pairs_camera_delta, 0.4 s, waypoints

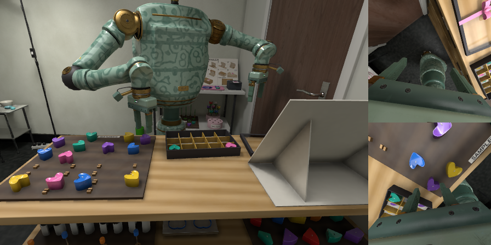R -153 19 720, -1 93 37, -77 -24 59, 51. L 345 -124 925, -3 93 37, -66 26 -71, 110. Base. Camera 366, 2 -93 -37

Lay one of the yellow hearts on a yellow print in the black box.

R: position x=-70 y=-1 z=+34 rotation rx=-0.1 ry=+3.2 rz=+1.5 | L: position x=+0 y=+0 z=+0 rotation rx=+0.0 ry=+0.0 rz=-0.1 | base forward=+0 left=+0 turn_left=+0.0
